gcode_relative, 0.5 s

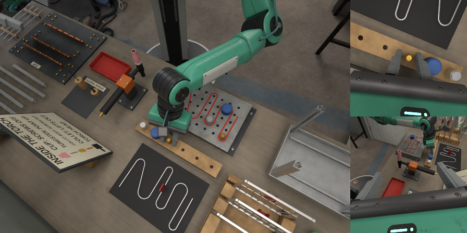R 429 -307 1131, 24 85 -46, 96 -15 22, 110. L 699 1 854, 37 -14 -92, -37 -93 0, 28. Camera 878 67 1454, -39 -7 -92, 3 100 -9

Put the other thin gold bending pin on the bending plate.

T2 G91 G1 X0.1 Y-0.1 Z0.2 A-0.4 B0.1 C0.0 S0.0
